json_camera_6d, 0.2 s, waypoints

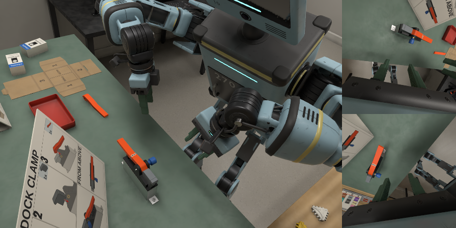R -72 -30 835, 7 79 61, 16 -62 77, 50. L 68 88 746, -41 47 78, -58 -80 18, 50. Base. Camera 772, 11 -72 -69
{"right": {"position": [-0.072, -0.030, 0.835], "rotation": [-0.985, -0.043, 0.167, 0.158, -0.616, 0.772], "gripper": 0.050}, "left": {"position": [0.068, 0.088, 0.746], "rotation": [-0.705, 0.373, -0.603, -0.576, -0.797, 0.180], "gripper": 0.050}, "base": [0.000, 0.000, 0.000]}

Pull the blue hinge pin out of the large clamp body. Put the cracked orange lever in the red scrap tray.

{"right": {"position": [-0.085, -0.014, 0.831], "rotation": [-0.949, -0.115, 0.292, 0.303, -0.580, 0.756], "gripper": 0.050}, "left": {"position": [0.047, 0.097, 0.755], "rotation": [-0.704, 0.359, -0.613, -0.539, -0.832, 0.131], "gripper": 0.050}, "base": [0.000, 0.000, 0.000]}
